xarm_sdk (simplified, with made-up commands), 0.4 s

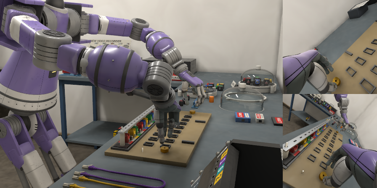R 567 -217 66, 0 5 -100, 3 100 5, 31, tips 15 24 124, 24 70 126, 6 70 125, -10 40 66. L 569 230 64, 5 -1 -100, -97 25 -5, 32, tips 15 -23 124, 24 -70 125, 7 -70 125, -10 -40 66. Base. Camera 797 -1075 384, -33 92 -21, 94 33 0
right.set_servo_cartesian([567.0, -217.0, 66.1, 176.9, -0.3, 178.0])
right.set_gripper_position(277)
right.move_thumb(15.0, 23.5, 124.4)
right.move_index(23.8, 69.7, 125.6)
right.move_middle(6.0, 70.0, 125.2)
right.move_ring(-9.9, 39.9, 66.2)
left.set_servo_cartesian([568.8, 230.4, 64.2, -177.3, 0.0, -104.7])
left.set_gripper_position(283)
left.move_thumb(15.2, -23.1, 124.2)
left.move_index(23.7, -70.0, 125.5)
left.move_middle(6.8, -70.0, 125.0)
left.move_ring(-9.9, -40.1, 66.0)
base.move(0.0, 0.0, 0.0)

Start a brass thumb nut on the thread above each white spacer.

right.set_servo_cartesian([567.7, -216.4, 54.0, 177.2, -0.2, 177.9])
right.set_gripper_position(274)
right.move_thumb(14.9, 24.1, 124.3)
right.move_ring(-9.9, 39.9, 66.3)
left.set_servo_cartesian([569.1, 230.7, 53.1, -177.2, 0.1, -104.9])
left.set_gripper_position(286)
left.move_thumb(15.1, -23.1, 124.3)
left.move_index(23.6, -69.9, 125.3)
left.move_middle(6.8, -70.1, 125.0)
left.move_ring(-9.8, -40.1, 66.0)
base.move(0.2, 0.0, 0.0)
